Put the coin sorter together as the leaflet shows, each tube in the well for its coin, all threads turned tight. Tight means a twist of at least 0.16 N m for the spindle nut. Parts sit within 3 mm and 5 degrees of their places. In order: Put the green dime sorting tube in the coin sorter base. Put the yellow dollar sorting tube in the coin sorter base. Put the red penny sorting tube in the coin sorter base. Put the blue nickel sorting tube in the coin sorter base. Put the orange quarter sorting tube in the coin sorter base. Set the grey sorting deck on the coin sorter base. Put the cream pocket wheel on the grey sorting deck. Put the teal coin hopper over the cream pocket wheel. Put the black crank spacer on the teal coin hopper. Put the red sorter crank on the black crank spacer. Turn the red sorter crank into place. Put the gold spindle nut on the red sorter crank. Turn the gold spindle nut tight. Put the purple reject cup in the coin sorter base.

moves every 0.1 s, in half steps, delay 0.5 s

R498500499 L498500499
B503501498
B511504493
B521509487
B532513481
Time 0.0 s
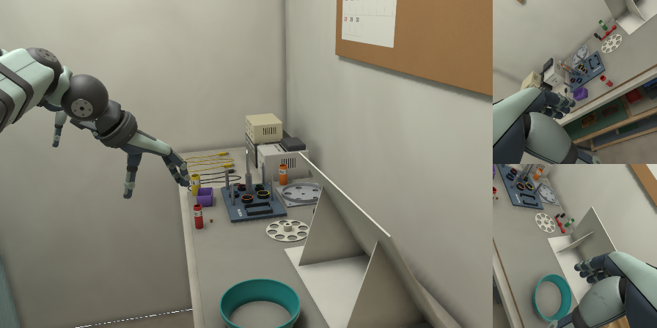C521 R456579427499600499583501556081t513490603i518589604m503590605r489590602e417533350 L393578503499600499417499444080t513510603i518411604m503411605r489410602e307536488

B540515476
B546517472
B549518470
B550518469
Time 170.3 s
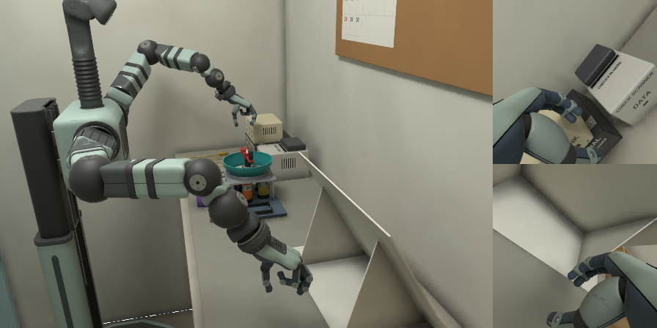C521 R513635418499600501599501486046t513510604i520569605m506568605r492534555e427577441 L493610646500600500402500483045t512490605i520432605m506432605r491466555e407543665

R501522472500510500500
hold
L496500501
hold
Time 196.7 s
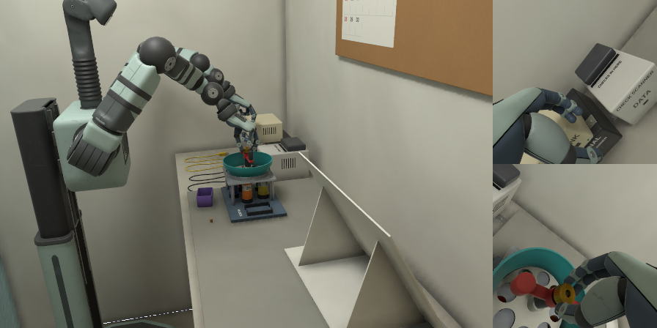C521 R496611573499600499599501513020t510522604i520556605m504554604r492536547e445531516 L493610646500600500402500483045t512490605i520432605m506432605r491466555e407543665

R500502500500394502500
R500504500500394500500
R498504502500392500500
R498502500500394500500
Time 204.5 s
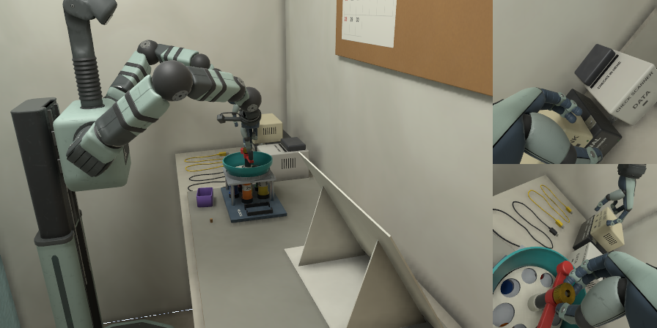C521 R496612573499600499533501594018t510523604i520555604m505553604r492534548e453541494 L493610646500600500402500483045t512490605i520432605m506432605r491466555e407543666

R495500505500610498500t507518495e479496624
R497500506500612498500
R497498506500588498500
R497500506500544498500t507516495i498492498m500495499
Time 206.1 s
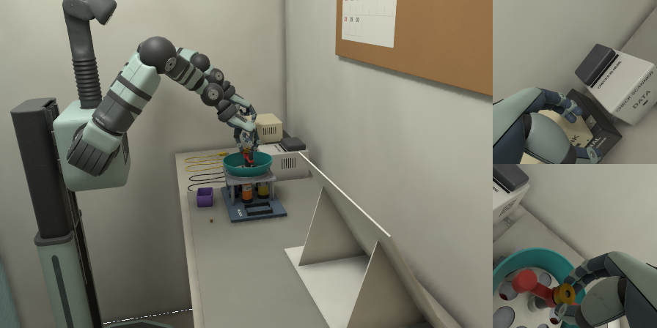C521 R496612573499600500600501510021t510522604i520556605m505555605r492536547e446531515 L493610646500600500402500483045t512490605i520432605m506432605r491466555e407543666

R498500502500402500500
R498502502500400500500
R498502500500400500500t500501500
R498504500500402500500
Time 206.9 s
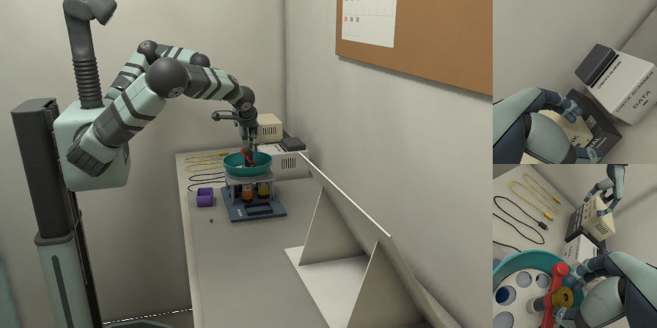C521 R496611574500600500499500600028t511518604i520559605m505559605r492536547e456543497 L493610646500600500402500483045t512490605i520432605m506432605r491466555e407543665

R496500497498462500500r500499502
Rt501499500i500501500m500501500r500499504
R496500497r500499504
Rm500501500r500499505
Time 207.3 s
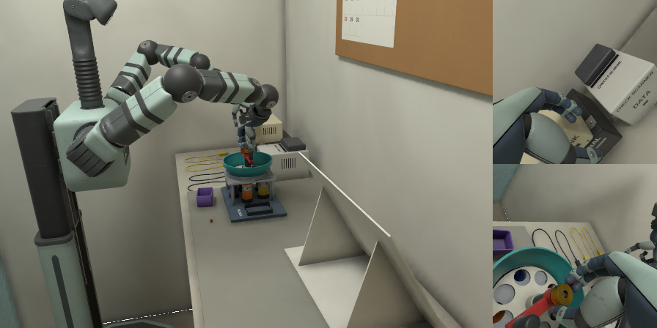C521 R496612574500600500432499573027t511519604i520559605m505559605r492536547e461549513 L493610646500600500402500483045t512490605i520432605m506432605r491466555e407543665

Rr500499504
Rr500499503
Rr500500502
Rm500501500
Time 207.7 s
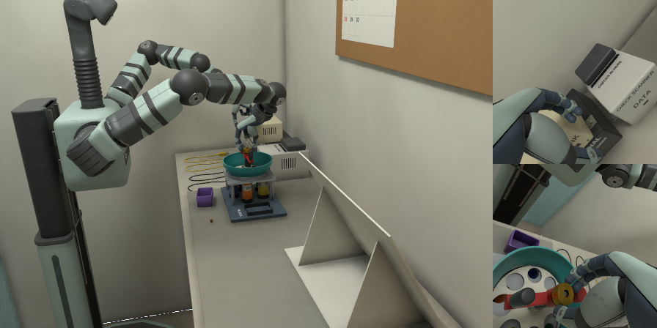C521 R496612574500600500415500553028t511519604i520560605m505559605r492535550e462551518 L493610646500600500402500483045t512490605i520432605m506432605r491466555e407543665

R498500500
hold
hold
Ri500499500m500499500
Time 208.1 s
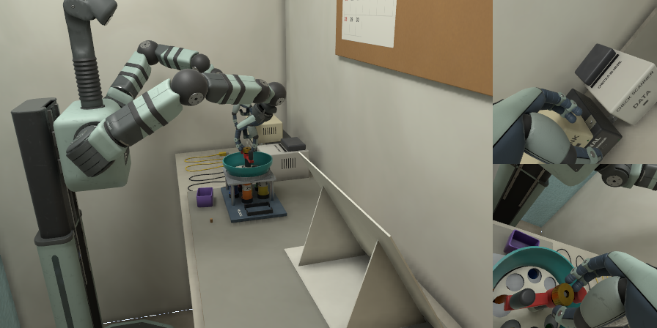C521 R496612575500600500415500553029t512518604i520560605m505560605r492534555e462551518 L493610646500600500402500483045t512490605i520432605m506432605r491466555e407543665

Rt501504500i500495500m500496500
hold
Ri500495500m500496500
Rt500501500i500500499m501500500
Rt501507499i499498499m500498499r500500499
Rt501510498i499497499m500497499r500500497
Rt501507498m500498499
R496500499500506500500t501508498m500498499
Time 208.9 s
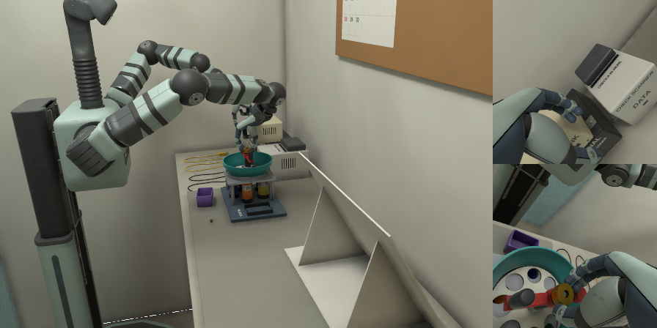C521 R496612575499600500415500553023t512520604i520555605m505556605r492534555e462551518 L493610646500600500402500483045t512490605i520432605m506432605r491466555e407543665

R496500499500540500500t501510498i500495499r500500498
R496500499502578500500t502512497m500498499r500500498
R496500497502596500500t503514496i499494498m500497499r500500498
R496500497500600500500t505515496i499493498m500497499r500500498e482478416
R494500499500600500500t506516496r500500498
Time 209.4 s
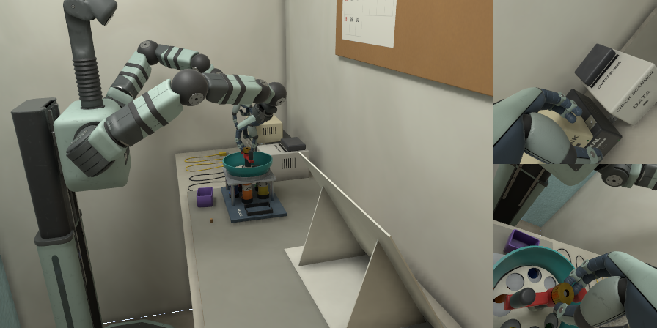C521 R496612574499600499416500555020t512522604i519555605m505554604r492534553e462551517 L493610646500600500402500483045t512490605i520432605m506432605r491466555e407543665

R494500499500600500500t507516496i499493498r500500498
R492500501500600500500r500501498
R492500501500598500500t508515496
R491500503502598500500t509514496
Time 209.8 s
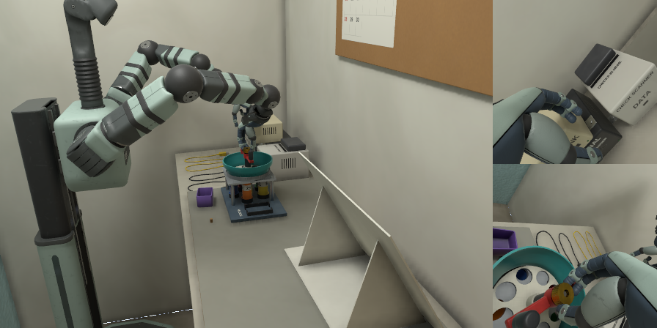C521 R496612574499600500466500594017t509523603i520554605m505552603r492534550e459546501 L493610646500600500402500483045t512490605i520432605m506432605r491466555e407543666

R491500503502600500500t509513496r500501499
R491500505500600500500i499493498
R491500507500600500500t509512497e478472590
R493500507500598500500
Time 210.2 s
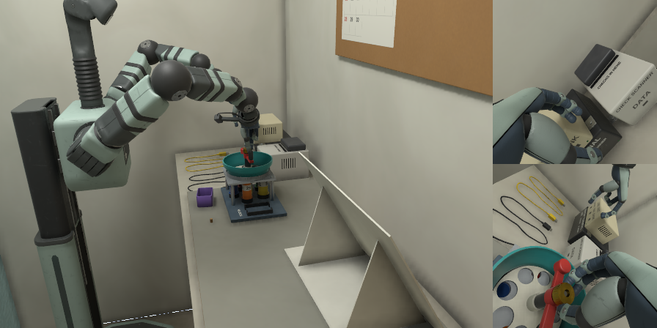C521 R496612573499600499538501592017t508524603i520554605m505552603r492535548e453540493 L493610646500600500402500483045t512490605i520432605m506432605r491466555e407543666

R493500507500598498500t510512497
R492500509500600498500
R494500509500594498500
R496500510502558498500
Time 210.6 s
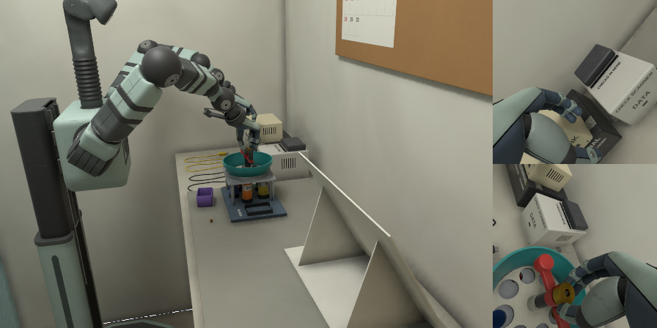C521 R496612573499600500591501542017t509524603i520555605m505552603r492536547e448533506 L493610646500600500402500483045t512490605i520432605m506432605r491466555e407543665

R496500510502522500500
R499500508
Ri498490497
R498500510500492498500t506509498i499492498
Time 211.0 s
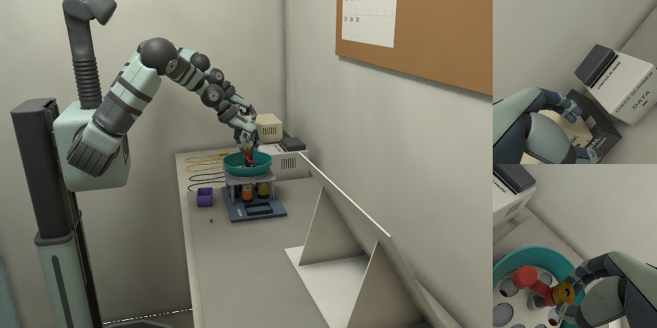C521 R495612572499600499598500479017t511524604i520556605m505552603r492536547e444533529 L493610646500600500402500483045t512490605i520432605m506432605r491466555e407543665

R501500508500454498500t502503500i500497500m500499500
R501498508500414500500t500499500i501500500m500501500
R501498508502396500500i500501500
R499498506502394500500i500502500m500501500
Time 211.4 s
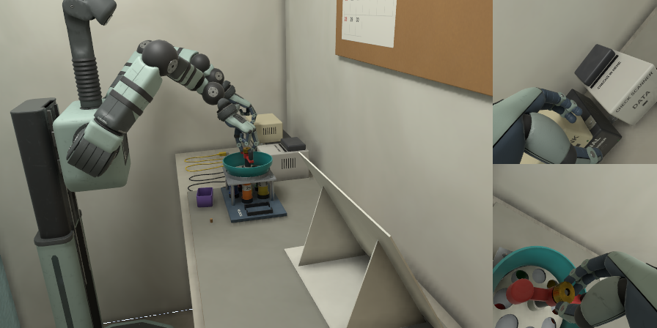C521 R495612572499600500593501462017t512524604i520556605m505552603r492536547e443534532 L493610645500600500402500483045t512490605i520432605m506432605r491466555e407543665

R497496504500394500500t501500500i500502500
R498496502500394500500t501499500i500503500m500502500
R500498500500394500500t500499499i500502500m500502499
R502500498502394500500i500501500
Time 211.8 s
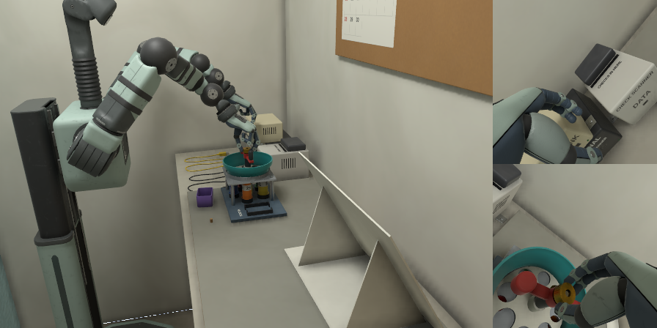C521 R496612573499600499599501513021t511521604i520557605m505555604r492536547e445532516 L493610646500600500402500483045t512490605i520432605m506432605r491466555e407543665

R502504498502394500500t499501499m501500500
R500504500500392500500
R498504502500392500500t499502500m500499500
R498502502500400500500t499503500
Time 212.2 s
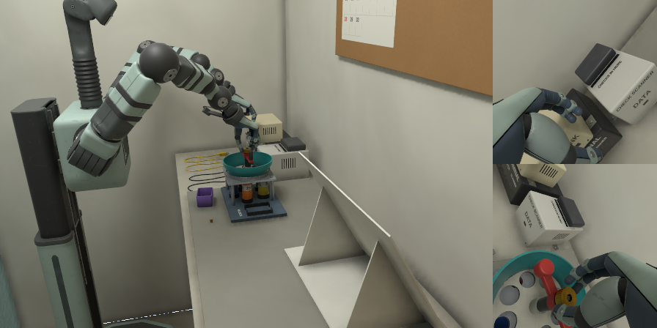C521 R495611574499600499568501574026t512519604i520559605m505556604r492536547e450537497 L493610646500600500402500483045t512490605i520432605m506432605r491466555e407543666

R498502500500438500500
hold
Rt499503499
hold
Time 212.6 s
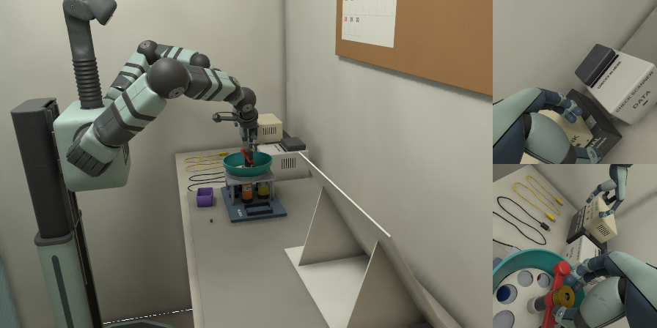C521 R496612574499600500494500600027t512518604i520560605m506557604r492536547e457544498 L493610646500600500402500483045t512490605i520432605m506432605r491466555e407543665

Rt502500501i500498500m500502502r500498509
R498500502500500500500t502499501i500495500m500499502
Rt502499501i500495500
Rt502503500i500499500m500501500
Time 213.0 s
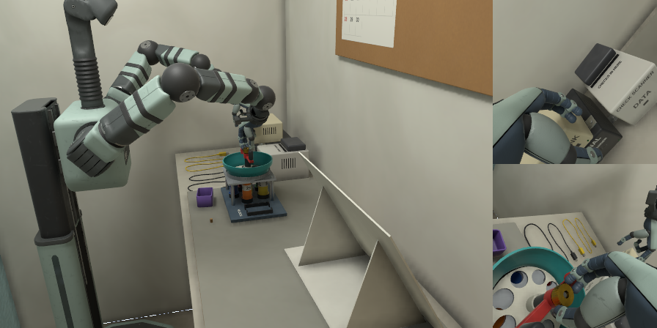C521 R496612574499600500458500591026t511519604i520560605m505556603r492536547e459546503 L493610646500600500402500483045t512490605i520432605m506432605r491466555e407543665

Rt502510498i499499499m500499499r500500499
Rt502517496i499496498m500495498r500500497
Rt503520494i499493498m500493497
Rr500500498
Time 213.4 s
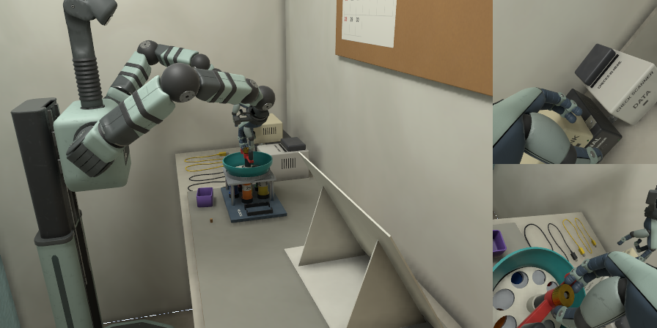C521 R496612575499600500458500591026t511518604i520556605m505557605r492534555e459546503 L493610646500600500402500483045t512490605i520432605m506432605r491466555e407543665

R496500501500506500500t503519495i499491498m500495499r500500498
R496500501500544500500t503518495m500496499r500500498
R496500501500584500500r500500498e481482448
R494500499500602500500t505518495r500500498
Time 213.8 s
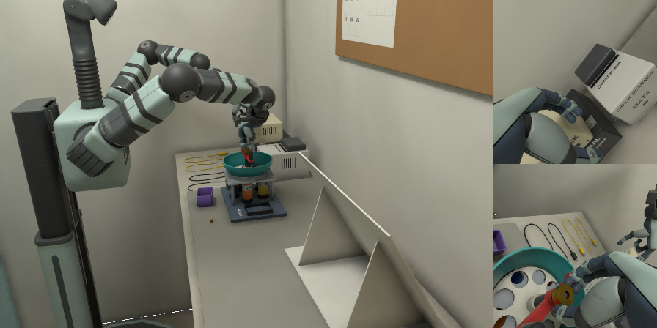C521 R496612574499600500458500591020t511521604i519555604m505553604r492534554e459546503 L493610646500600500402500483045t512490605i520432605m506432605r491466555e407543665

R494500501500606500500t506516496i499494498m500498499r500500498
R494500501500608500500t507514496r500500498
R493500503500608498500t507513497m500498500r500501498
R493500503500608498500t508513497i499495499m500498500e476464559
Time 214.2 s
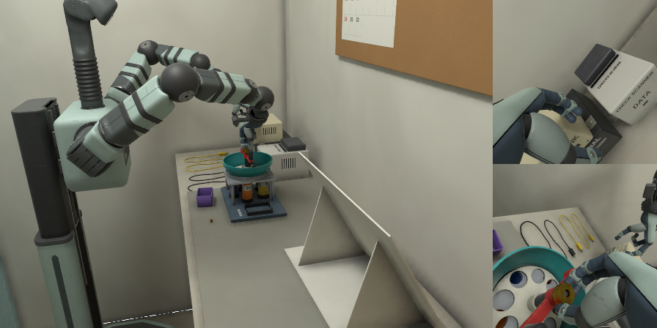C521 R496612574499600500489500599017t509522604i520554605m505551603r492534551e457544497 L493610646500600500402500483045t512490605i520432605m506432605r491466555e407543665

R493500505500606500500
R495500505500606500500r500501499
R495500505500606498500t507512497
R495500505500608498500t507511497
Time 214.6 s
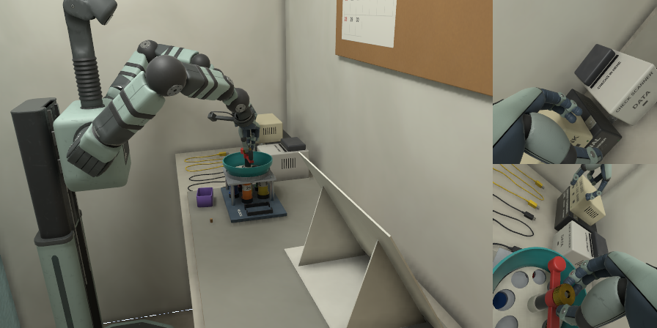C521 R496612573499600500555501584018t509523604i519554605m505552603r492534549e451537497 L493610646500600500402500483045t512490605i520432605m506432605r491466555e407543666

R495500505500600498500r499501500
R495500507500564498500
Rm500496498
R497500504502504500500t505512497i499492497m500494497
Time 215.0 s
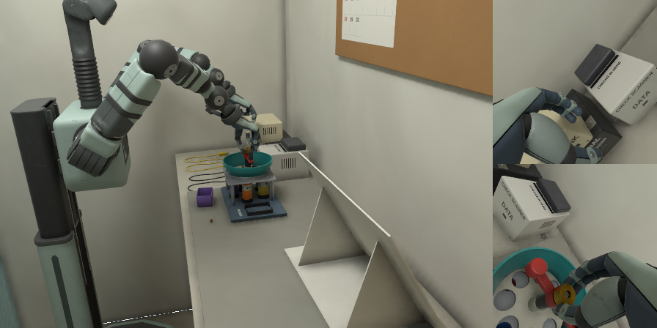C521 R496612573499600500599501510019t510522604i519555605m505553604r492535547e445531517 L493610646500600500402500483045t512490605i520432605m506432605r491466555e407543665

Rt505513497
R497500506500494500500t504510498i500494498m500496498
R497500506500460500500t501503499i500498500m500499500
R497498504502424500500t500499500i500500501m500500501e517484412
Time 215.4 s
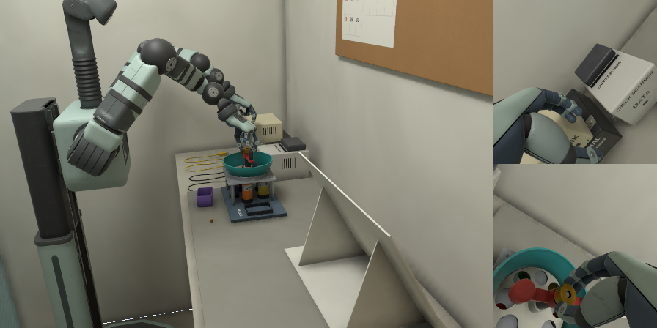C521 R495612573500600499593500463019t511523604i519555605m505554605r491536547e442534533 L493610646500600500402500483045t512490605i520432605m506432605r491466555e407543665

R498498502502406500500i500501500m500501500
R498498500502402500500t500499500
R498496500500404500500t500499500i500501500m500501500
R498496498500404498500t500497500i499503500m500502500
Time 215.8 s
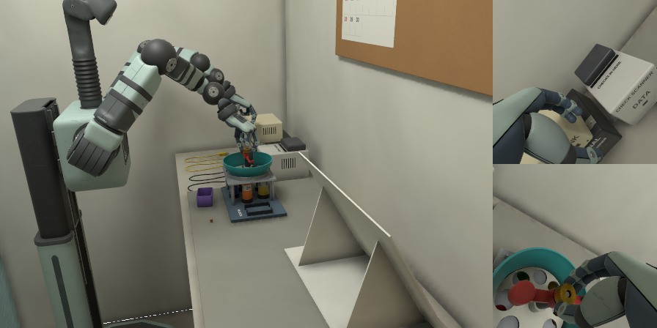C521 R495612573499600499595500468019t512523604i520556605m505554604r491536547e443532529 L493610646500600500402500483045t512490605i520432605m506432605r491466555e407543665

R498498498500404498500
R501500496500404500500i500502500
R500500498500404500500m500502500r500499503e529542462
R500502498500404500500i501501500r501498505
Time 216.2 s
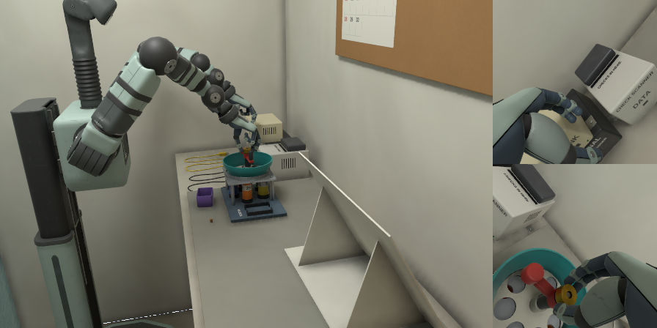C521 R495612574499600500594501535023t512521604i520557605m505556605r491536547e447532507 L493610646500600500402500483045t512490605i520432605m506432605r491466555e407543666

R500504500500404500500r501498506
R500504500500404498500r500499505
R498504500500404498500m500501500
R498502500500412500500r500500502
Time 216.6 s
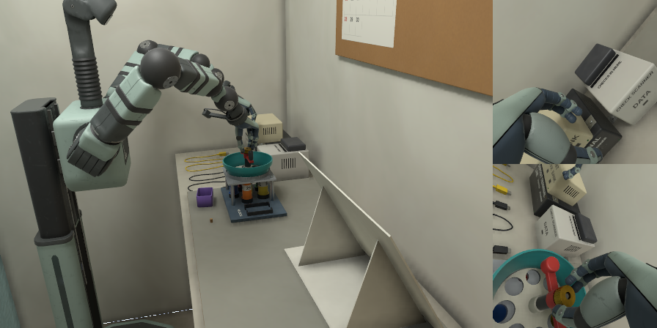C521 R495611573499600499539501592028t512519604i519560605m505559605r491536548e452540493 L493610646500600500402500483045t512490605i520432605m506432605r491466555e407543666

R496502499500444500500
hold
hold
hold
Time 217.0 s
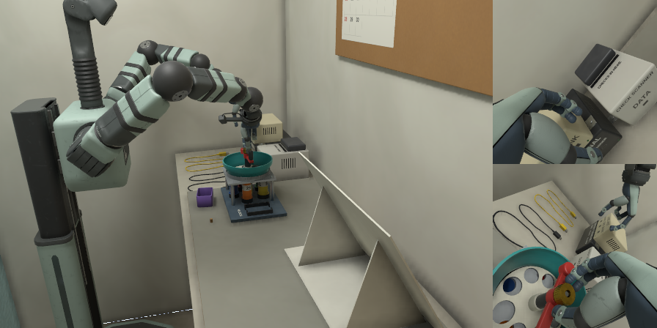C521 R496612573500600500469500595029t512518604i520560605m505560605r491534554e458545500 L493610646500600500402500483045t512490605i520432605m506432605r491466555e407543665

R498500498
hold
hold
R498500498
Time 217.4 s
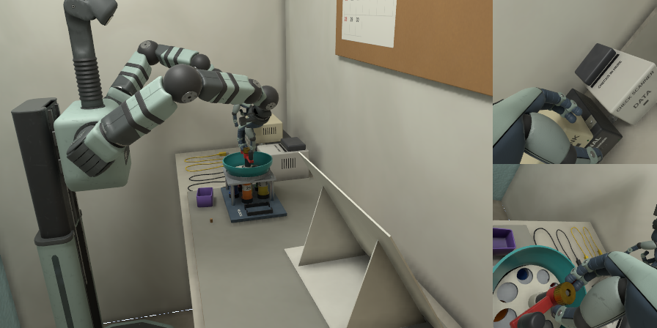C521 R496612574500600500446500584029t512518604i520560605m505561605r492534555e460547505 L493610646500600500402500483045t512490605i520432605m506432605r491466555e407543665

hold
hold
hold
Rt500503500i500496500m500497500
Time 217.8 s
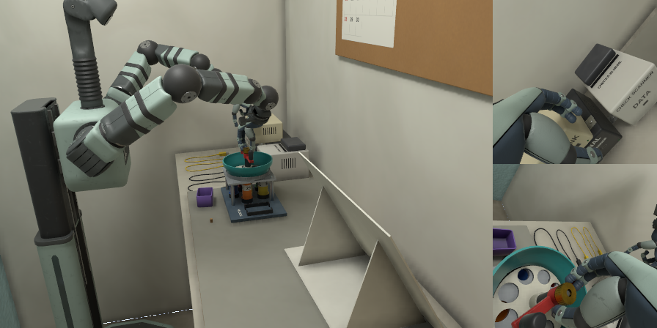C521 R496612573500600500447500585029t512518604i520560605m505561605r492534555e460547505 L493610646500600500402500483045t512490605i520432605m506432605r491466555e407543665

Rt500504500i500495500m500496500
Ri500495500m500496500
Rt500503500i500500499m500496500
Rt501500500i500498499m501500500
Rt501505499i499495499m500498499r500500499
Rt501510497i499492499m500496498r500500497
Rt501512497i499492498m499495498
R498500498500520500500t501512497i499491498m500494498
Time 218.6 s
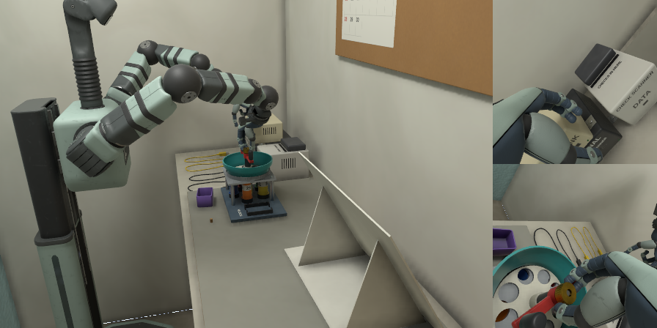C521 R496612573500600500447500585022t512522604i520557606m505556605r492534555e460547505 L493610646500600500402500483045t512490605i520432605m506432605r491466555e407543665

R498500498500558500500r500500498
R498498498500586500500r500500498
R498498498500596500500r500500498
R498500500500596500500r500500498e478482462
R498500500502596500500
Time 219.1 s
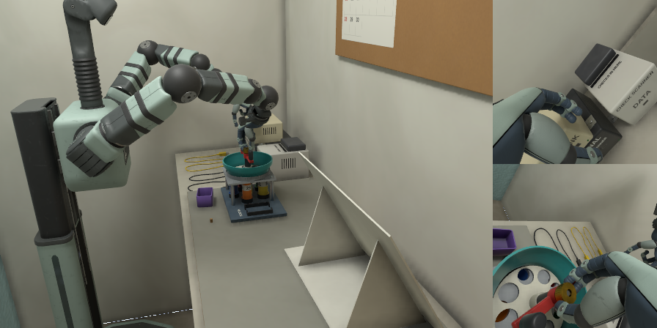C521 R496612573500600500452500588019t513524604i520556605m505555604r492534552e459546504 L493610646500600500402500483045t512490605i520432605m506432605r491466555e407543665

R498500500502596500500m499496499r500501498
R498500502500596500500t502510497i499493498
R498500502500596500500r500501498
R498500502500596498500t503509498m500497499
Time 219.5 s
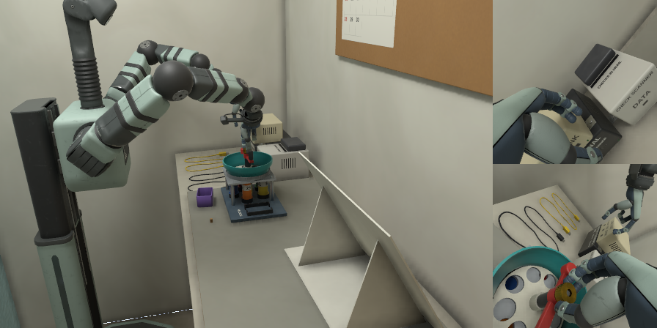C521 R496612573499600499509501600019t512524604i520556605m506555604r492534550e454542494 L493610646500600500402500483045t512490605i520432605m506432605r491466555e407543665

R498500502500596500500t503511497m500496499r500501499
R498500502500596500500t503513496i498493498
R498500502500596500500t503515496i498492498m500495498
R498500502500596500500e487518609
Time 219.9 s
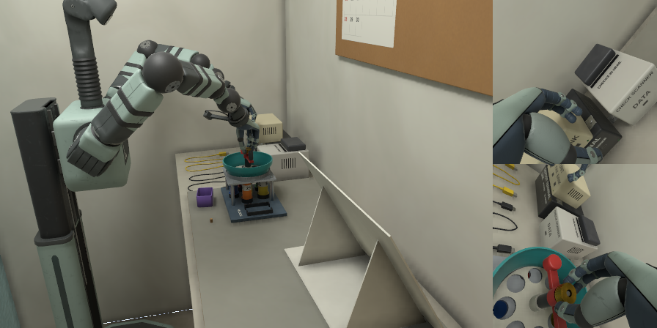C521 R496612573499600500572501569019t512524604i520555605m505555605r492535548e450535500 L493610646500600500402500483045t512490605i520432605m506432605r491466555e407543665

R498500502502574500500
R498500502502538500500t503514496
Rt504513497
hold
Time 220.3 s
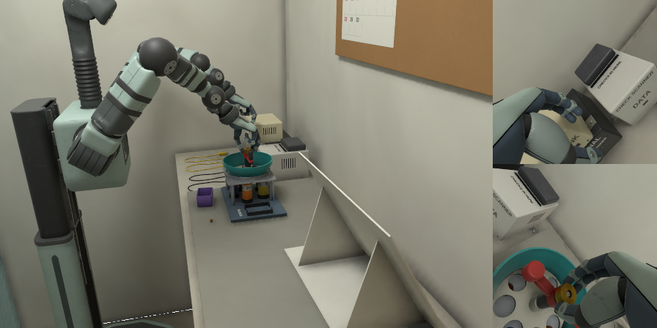C521 R495612573499600499600501505019t512523604i520555605m505554605r492536547e444531522 L493610646500600500402500483045t512490605i520432605m506432605r491466555e407543665

Rt504510498i499494498m500497499
Rt504507498i499495498m500498499
R498500502500492500500t503506499i499496499
R500500500500454500500t501502500i500498500m500499500
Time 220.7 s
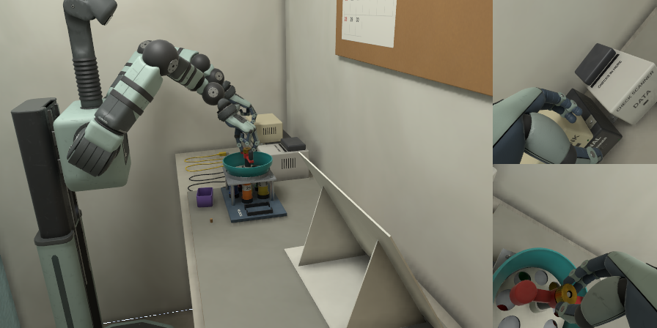C521 R495612573500600500593500463019t511524604i520555605m505555605r492536547e443534532 L493610646500600500402500483045t512490605i520432605m506432605r491466555e407543665

R500498500500414500500t499500500i500500501m500499500
R498498500502394500500i500501500m500501500
R498498498500390500500t499500500
R498498498500390500500t499500500i500502500m500501500
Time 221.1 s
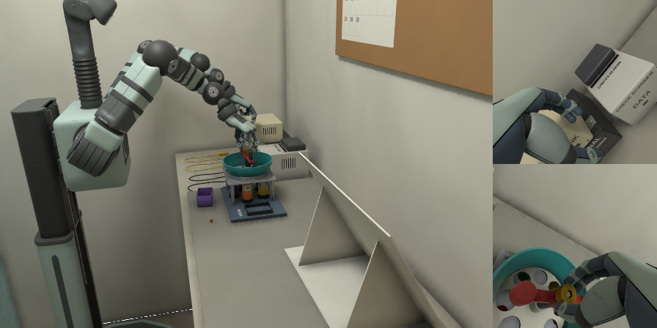C521 R495612573500600500593500463019t512523604i520556605m505555605r492536547e443534532 L493610646500600500402500483045t512490605i520432605m506432605r491466555e407543665

R498498498500390500500t500498500i500504500m500503500e532540398
R500500498500390502500t500497499
R502502498500390502500
R500504498502388500500t500499500
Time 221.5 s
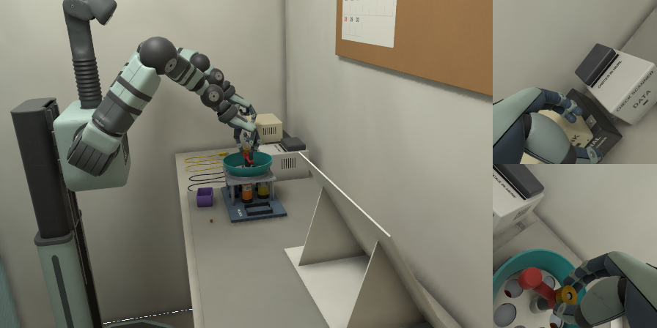C521 R495612574500600500597501525022t512521605i520556606m505556605r492536547e447532509 L493610646500600500402500483045t512490605i520432605m506432605r491466555e407543665

R498504500502390500500i500501500r500499502
R498504500500390500500r500498505
R498502500500398500500t501500500r500498506
R496502497500436500500m501501500
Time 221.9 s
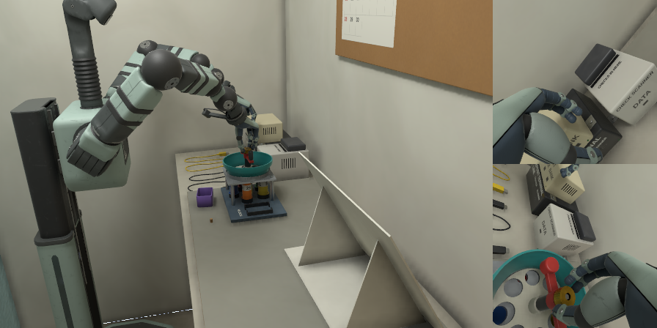C521 R496612574499600499548501588028t512519604i520560606m505559605r492536547e453540494 L493610646500600500402500483045t512490605i520432605m506432605r491466555e407543666

R496500497500476500500r500500504
hold
R496500497
hold
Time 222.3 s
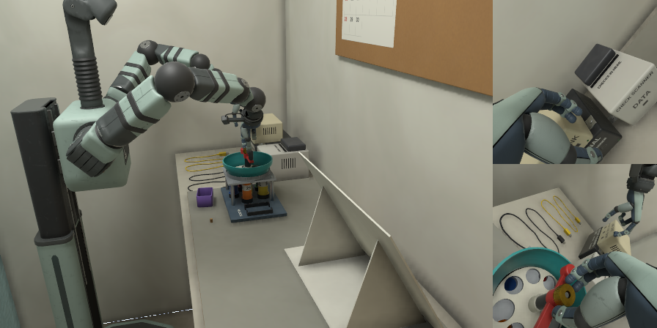C521 R496612574499600500460500592029t512518605i520561606m505560605r492534551e459546502 L493610646500600500402500483045t512490605i520432605m506432605r491466555e407543665

hold
Rt500503500i500496500m500497500
Rt500505500i500494500m500495500
Ri500494500
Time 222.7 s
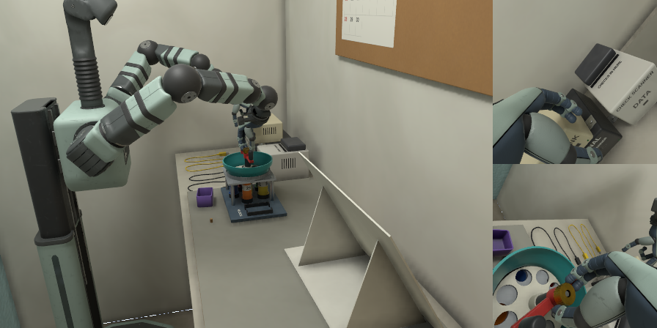C521 R496612574499600500450500587030t512518604i520561606m506560605r492534555e460547505 L493610646500600500402500483045t512490605i520432605m506432605r491466555e407543665

Rt500501500i500499500m499500500
Rt501507498i500497499m499498499r500500499
Rt502515496i499493498m500495498r500500497
Rt502519494i499491497m500492497
